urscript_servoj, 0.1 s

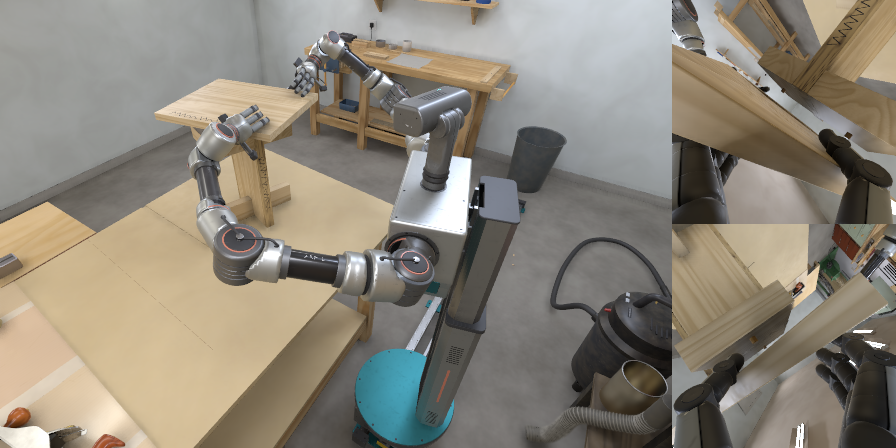R joints 106 64 -68 75 145 -86 -100, 605 -377 477, 20 90 -39, -73 40 55, 84, tips 0 -56 145, 23 56 146, 0 45 147, -23 45 147. L joints 104 24 -90 76 -31 36 76, 640 -102 478, 17 -95 -26, 77 29 -56, 79, tips 0 50 144, 23 -58 146, 0 -47 147, -23 -47 147. Torso joints 732. Base. Camera 56 864 996, 22 -73 -64, -96 -30 0
servoj([1.8560, 1.1125, -1.1888, 1.3124, 2.5257, -1.5004, -1.7444]) # right
rq_move(85) # right
set_thumb([0.000, -0.056, 0.145]) # right
set_index([0.023, 0.056, 0.146]) # right
set_middle([0.000, 0.045, 0.147]) # right
set_ring([-0.023, 0.045, 0.147]) # right
servoj([1.8162, 0.4150, -1.5665, 1.3238, -0.5364, 0.6211, 1.3201]) # left
rq_move(95) # left
set_thumb([0.000, 0.050, 0.144]) # left
set_index([0.023, -0.058, 0.146]) # left
set_middle([0.000, -0.047, 0.147]) # left
set_ring([-0.023, -0.047, 0.147]) # left
set_torso([0.732])
set_base([0.000, 0.000, 0.0000])

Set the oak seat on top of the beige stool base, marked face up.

servoj([1.8663, 1.1212, -1.1835, 1.3436, 2.5057, -1.4907, -1.7704]) # right
rq_move(115) # right
set_thumb([0.000, -0.045, 0.146]) # right
set_index([0.023, 0.046, 0.147]) # right
set_middle([0.000, 0.046, 0.147]) # right
set_ring([-0.023, 0.046, 0.147]) # right
servoj([1.8475, 0.4184, -1.5842, 1.3288, -0.5642, 0.6298, 1.3129]) # left
rq_move(123) # left
set_thumb([0.000, 0.045, 0.145]) # left
set_index([0.023, -0.048, 0.147]) # left
set_torso([0.733])
set_base([0.000, 0.000, 0.0001])
